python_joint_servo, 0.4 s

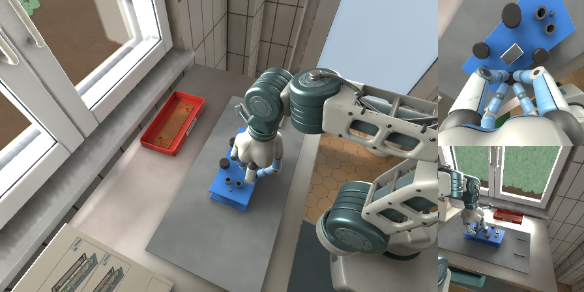R joints -34 42 -15 121 0 73 167, 447 61 1025, 1 0 -100, -99 -11 -1, 19, tips 0 -19 158, 19 0 157, 0 19 158, -19 0 158. Torso joints 557. Base. Camera 380 379 1570, 27 -52 -81, -89 -45 -2
arm.servo_j([-0.595, 0.725, -0.267, 2.120, -0.003, 1.280, 2.906])
arm.gripper.move(0.019)
arm.move_thumb(0.000, -0.019, 0.158)
arm.move_index(0.019, 0.000, 0.157)
arm.move_middle(0.000, 0.019, 0.158)
arm.move_ring(-0.019, 0.000, 0.158)
torso.move(0.557)
base.move(0.000, 0.000, 0.000)

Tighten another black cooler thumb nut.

arm.servo_j([-0.591, 0.718, -0.277, 2.085, 0.000, 1.330, 2.890])
arm.gripper.move(0.028)
arm.move_thumb(0.000, -0.022, 0.157)
arm.move_index(0.022, 0.000, 0.159)
arm.move_middle(0.000, 0.023, 0.158)
arm.move_ring(-0.024, 0.000, 0.159)
